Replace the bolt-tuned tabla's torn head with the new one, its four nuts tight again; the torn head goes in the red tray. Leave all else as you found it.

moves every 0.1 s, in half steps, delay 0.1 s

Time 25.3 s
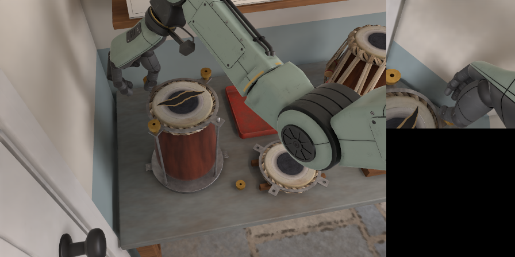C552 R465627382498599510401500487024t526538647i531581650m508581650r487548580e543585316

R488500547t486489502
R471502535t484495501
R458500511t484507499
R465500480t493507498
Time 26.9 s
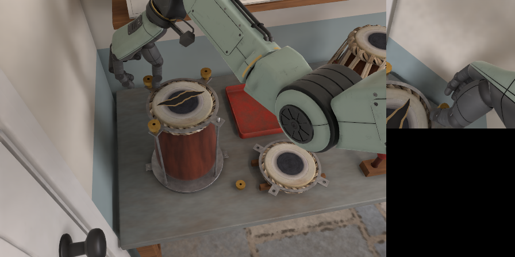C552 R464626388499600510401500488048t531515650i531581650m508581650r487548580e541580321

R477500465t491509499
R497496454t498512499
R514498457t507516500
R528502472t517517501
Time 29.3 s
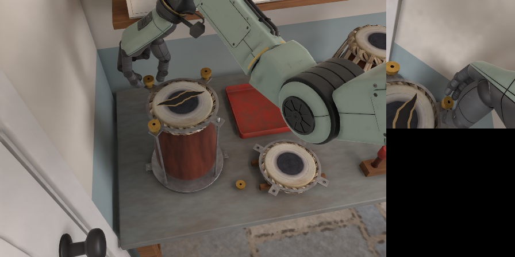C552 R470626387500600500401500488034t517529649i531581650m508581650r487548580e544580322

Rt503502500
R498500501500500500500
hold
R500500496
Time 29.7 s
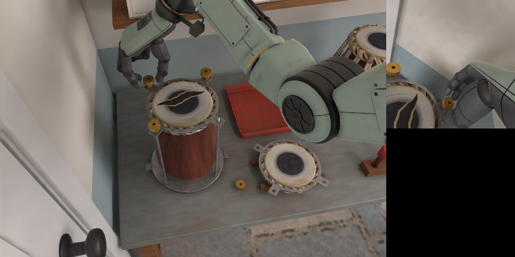C552 R470626386500600500401500487032t519531649i531581650m508581650r487548580e543580322

R492502475503500501500
R480506457507500501500
R460504467510500502500
R453500488510500502500
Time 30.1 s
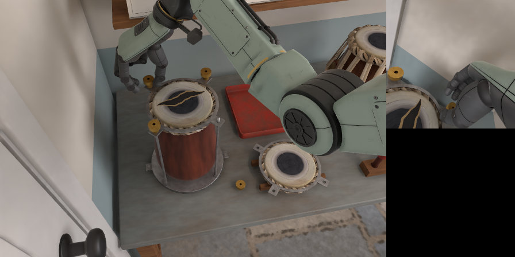C552 R468626381500600503401500487032t519531649i531581650m508581650r487548580e544584318

R487500505510500502500
R524502515508500503500
R534500527
R525498539t495497500
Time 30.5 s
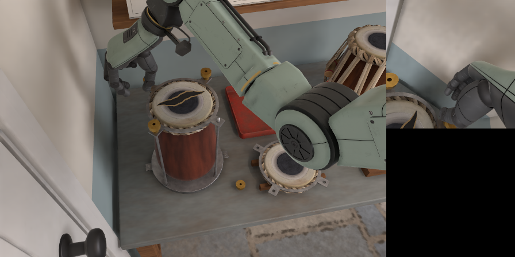C552 R464627380499600510401500487028t523534649i531581650m508581650r487548580e543585315

R503498544t492496500
R481500541t489499499
R466500525t490506498
R460500501t495508498
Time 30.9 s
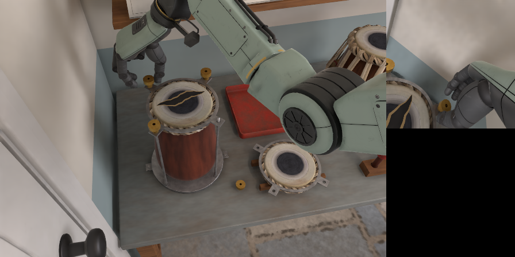C552 R466626387498599510401500488038t522524650i531581650m508581650r487548580e542581320

R470498477t499506499
R484496465t502505500
R503498462t504503500
R521502467t506500501
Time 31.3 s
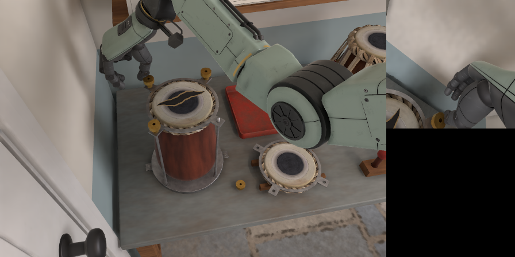C552 R459626385498599510401500487028t512534647i531581650m508581650r487548580e539580319

R533504481t507496502
R540506499t507492503
R537506519t504488503
R528506537t500484503
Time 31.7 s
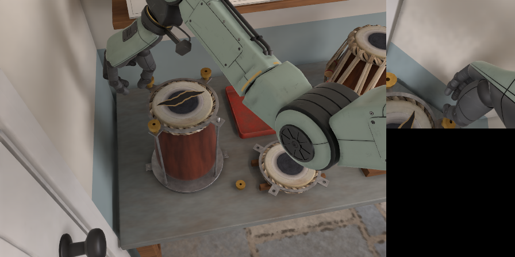C552 R463626381498599511401499487019t521544646i531581650m508581650r487548580e543585315

R509506547t495483503
R486504546t489487502
R466500526t488497500
R460500501t492503499
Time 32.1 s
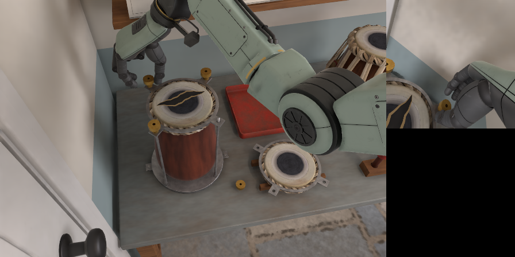C552 R466626388498599510401500488040t523522650i531581650m508581650r487548580e542581320

R470498477t496505499
R483496464t500507499
R501498459t506508499
R517502459t513508500
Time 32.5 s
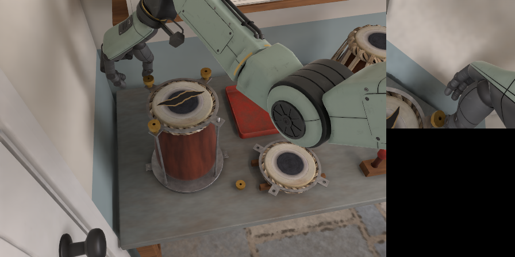C552 R459626386498599511401499487038t506524648i531581650m508581650r487548580e539580320

R533504472t517502501
R543506491t517494503
R541506517t511489503
R527504538t504488503
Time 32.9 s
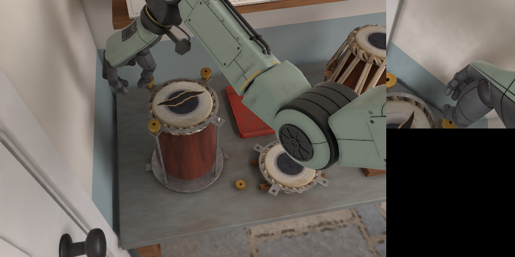C552 R463626380498599511401500487022t523540646i531581650m508581650r487548580e543585315

R503502544t499492502
R481500537t494495501
R467498519t493501500
R461498502t492508499
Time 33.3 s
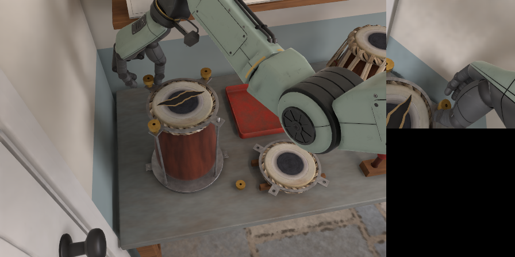C552 R466626388498600510401500488041t529521650i531581650m508581650r487548580e542581320

R466498482t494513499
R475498466t498517498
R494498454t505518498
R514500454t512515499
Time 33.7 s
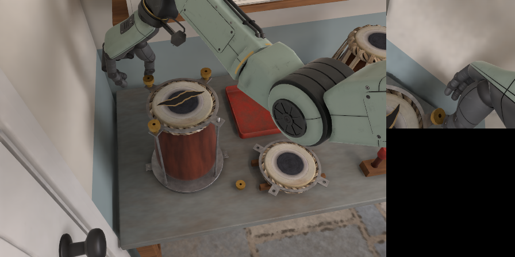C552 R460626387498599511401499487038t509524649i531581650m508581650r487548580e539579320

R534504475497502499500t510503500
R543502505493502499500t506498501
R536502531490500498500t501494501
R526502545490500498500t498491502
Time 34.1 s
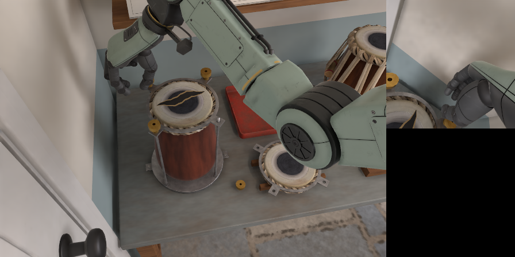C552 R464626381499600508401500487021t523541647i531581650m508581650r487548580e543584316

R522500534490500498500t491488502
R520498517490500498500t487490502
Rt489496500
R504498498t498500500
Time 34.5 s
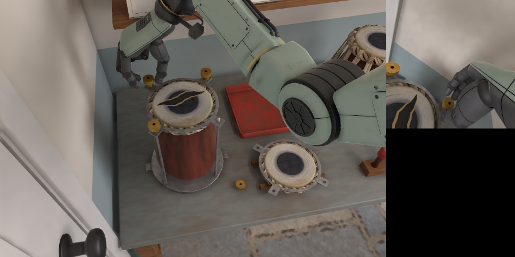C552 R469626386500600501401500487032t521530649i531581650m508581650r487548580e543580322

R500498496t501503499
hold
hold
hold
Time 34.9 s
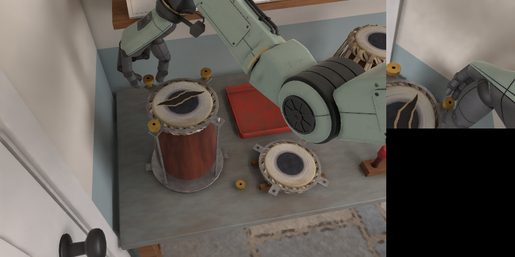C552 R470625386500600500401500487031t519531648i531581650m508581650r487548580e544580322

hold
hold
R498500483504500500500
R496502471507500501500
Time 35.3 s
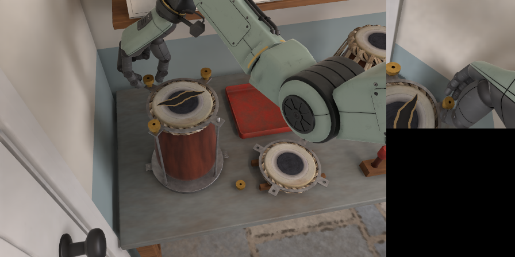C552 R470626386500600500401500487031t519531648i531581650m508581650r487548580e544580322

R487502471508500503500
R479500482510500502500
R488500506510500502500
R499500532508500503500
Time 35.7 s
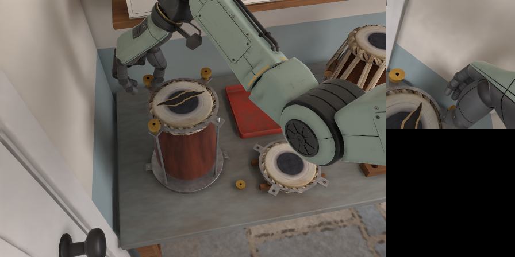C552 R468626381499600505401500487031t519531648i531581650m508581650r487548580e544585316

R497498542t498501500
R484500542t494503500
R466500526t493507499
R457500504t495509499
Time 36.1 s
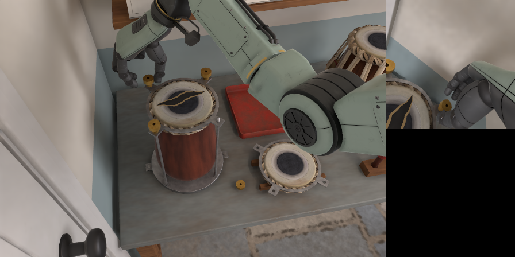C552 R466626388498599510401500488038t522524650i531581650m508581650r487548580e542581320

R465498480502500499500t499509499
R479498464t502507499
R501498459t505505500
R521502462t507500501
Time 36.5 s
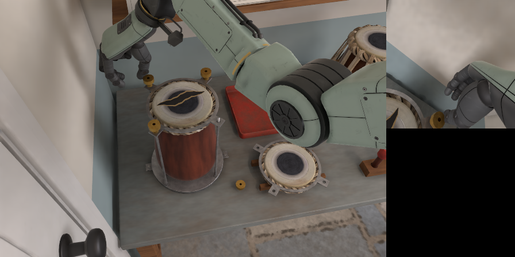C552 R459625386499599511401500487027t513535648i531581650m508581650r487548580e539579319

R533504481496500500500t506496501
R538504503491500500500t504495501
R534502530490500498500t501494501
R528500544490500498500t498493501
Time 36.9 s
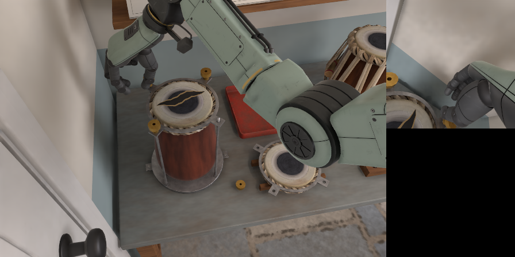C552 R464626381498600508401499487025t523537648i531581650m508581650r487548580e543584316

R523498531490500498500t493493501
R517498511490500498500t490496500
R508498498t496499500
Rt499501500
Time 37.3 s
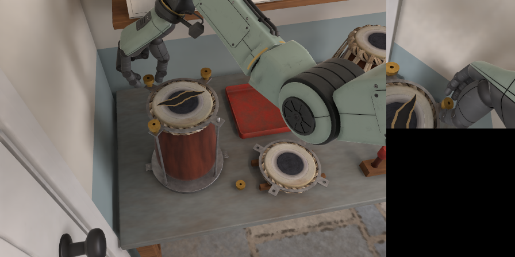C552 R469625386500600501401500487032t520530649i531581650m508581650r487548580e543580322

Rt501502500
hold
hold
hold
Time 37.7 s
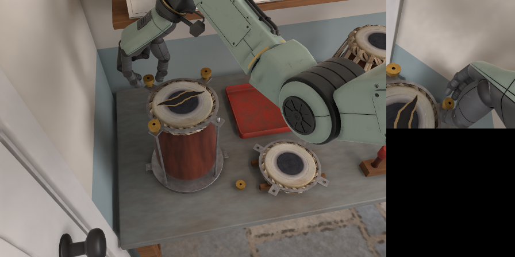C552 R470625386500600500401500487031t519531649i531581650m508581650r487548580e544580322

hold
Rt500505500i500495500m500497500
Rt500506500i500494500m500495500
Rt500506500i500493500
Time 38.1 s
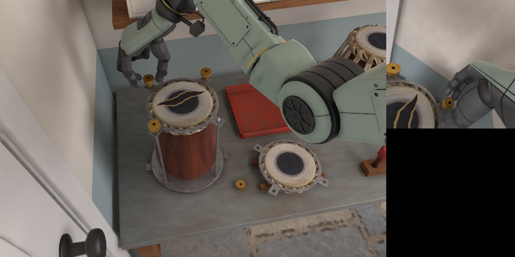C552 R470625386500600500401500487029t519532649i531580650m508581650r487548580e544580322

Rt500501499i500493499m500495500
Rt500500499i500493499m500495500
Ri499499499m500495500
Rt500504499i499498499m500499499
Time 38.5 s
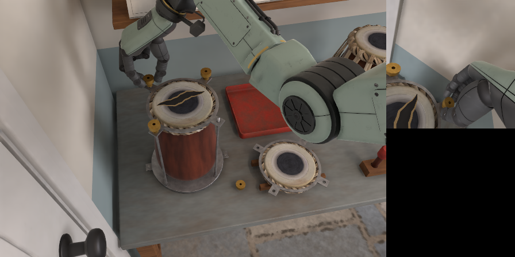C552 R470625386500600500401500487021t519535649i531573650m508575650r487548580e544580322

Rt501512497i499495498m500498498r500500498
Rt501516496i499493498m500496497r500500496
Rm500495498
R500498500500486500500t501513497r500500496
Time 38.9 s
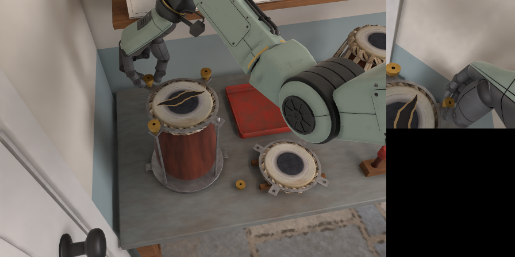C552 R470625386500600500401500487018t519536648i531573650m508574649r487548578e544580322

R500498500500462500500t501512497i498492498r500500497
R500498500500454500500t501513497m500494498r500500497
R501492502500472500500t501515496i498491497m500493497r500501497
R500486500t502517495i499490497m500492497r500501497
